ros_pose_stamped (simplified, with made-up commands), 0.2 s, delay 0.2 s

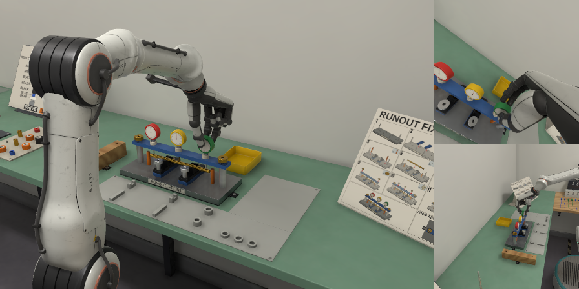R 660 99 148, 1 -1 -100, 100 -2 1, 27, tips 21 42 177, 34 90 178, 9 91 178, -14 56 89, -31 57 81. Base. Camera -307 -487 651, 79 45 -42, 49 -87 0
pose: {position: {x: 0.6604, y: 0.0994, z: 0.1477}, orientation: {x: 0.713, y: 0.701, z: 0.003, w: 0.007}}
gripper: {position: 0.0266}
thumb: {thumb_x: 0.0214, thumb_y: 0.0425, thumb_z: 0.1768}
index: {index_x: 0.0338, index_y: 0.0903, index_z: 0.1780}
middle: {middle_x: 0.0086, middle_y: 0.0905, middle_z: 0.1777}
ring: {ring_x: -0.0140, ring_y: 0.0563, ring_z: 0.0893}
little: {little_x: -0.0311, little_y: 0.0570, little_z: 0.0808}
base: {forward: 0.0000, left: 0.0000, turn_left: 0.000}

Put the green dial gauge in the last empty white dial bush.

pose: {position: {x: 0.6370, y: 0.1002, z: 0.2139}, orientation: {x: 0.713, y: 0.701, z: 0.003, w: 0.004}}
gripper: {position: 0.0265}
thumb: {thumb_x: 0.0216, thumb_y: 0.0427, thumb_z: 0.1769}
index: {index_x: 0.0338, index_y: 0.0908, index_z: 0.1781}
middle: {middle_x: 0.0086, middle_y: 0.0912, middle_z: 0.1778}
ring: {ring_x: -0.0138, ring_y: 0.0565, ring_z: 0.0932}
little: {little_x: -0.0307, little_y: 0.0558, little_z: 0.0837}
base: {forward: 0.0001, left: 0.0001, turn_left: 0.000}
